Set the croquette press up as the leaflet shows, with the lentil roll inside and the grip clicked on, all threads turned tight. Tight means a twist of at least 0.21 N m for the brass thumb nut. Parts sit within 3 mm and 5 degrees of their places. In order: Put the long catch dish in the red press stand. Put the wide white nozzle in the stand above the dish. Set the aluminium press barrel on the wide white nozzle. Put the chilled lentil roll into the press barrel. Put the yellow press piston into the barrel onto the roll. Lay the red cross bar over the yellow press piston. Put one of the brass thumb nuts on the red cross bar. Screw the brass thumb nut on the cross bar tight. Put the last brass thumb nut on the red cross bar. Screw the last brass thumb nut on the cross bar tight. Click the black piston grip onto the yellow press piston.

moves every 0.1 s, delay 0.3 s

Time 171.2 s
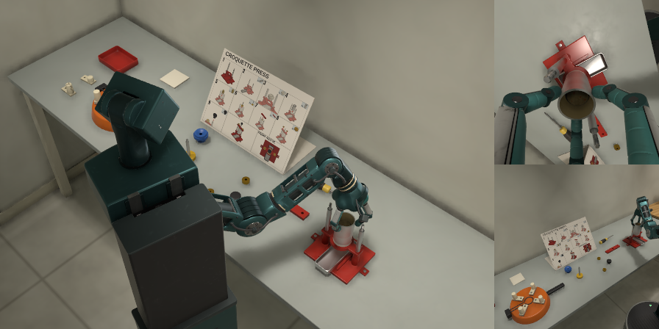C546 R567838512500600500403500524055t500464652i531518652m469518653e496813496

Rt500498500i502501500
Rt500499500i502501500
R500495500t500499500
R499484500
R497472503500499500500t500505500i495497500m505497500
R493462509500496500500t500511500i490494500m510494500
R485464519500493500500t500512500i490494500m511494500
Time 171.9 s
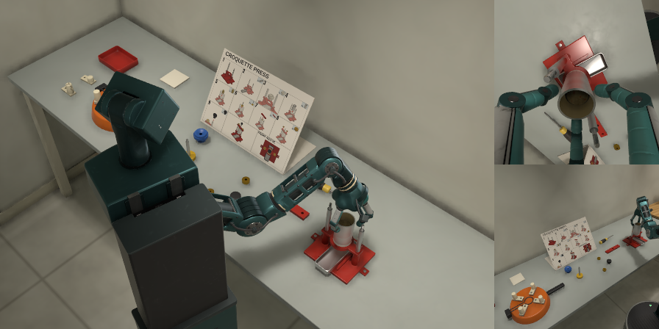C546 R567837512500600500403500524063t500460652i534520652m466520653e496812496

R474475530500491500500t500512500i490494500m511494500
R466489537500491501500t500502500i498499500m503498499
R462498539500491501500t500507498i490494497m510494496
R461504538500492500500t500504500i497498500m503498500
R460507536500492500500i497498501
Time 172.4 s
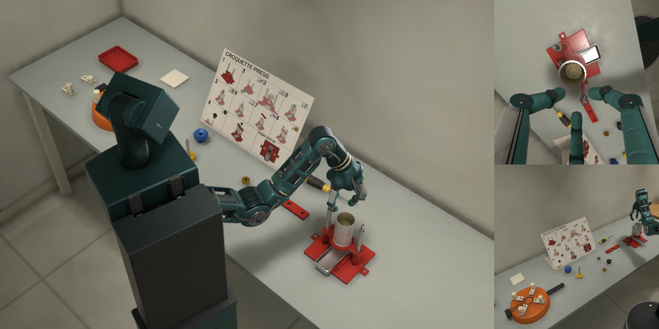C546 R561822519501600500401501515038t500473652i524514652m477513653e497807502

R459509534500492501500t500504499i495497498m505497499
R458509533500492501500t500500501i499500500m500500501
R458509533500493501500t500499501
R458510533500493501500m497502501
R458510532500493500500
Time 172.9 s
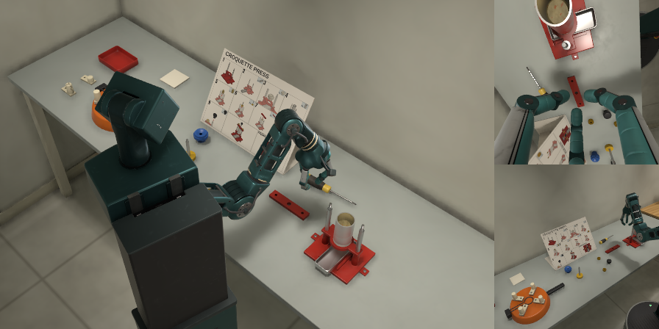C546 R540823539501600500400501500024t500480652i518510652m483510652e486814513

R457509531500493500500
R457509532500492501500
R457509532500492501500
R457510531500493500500
R457510531500493500500
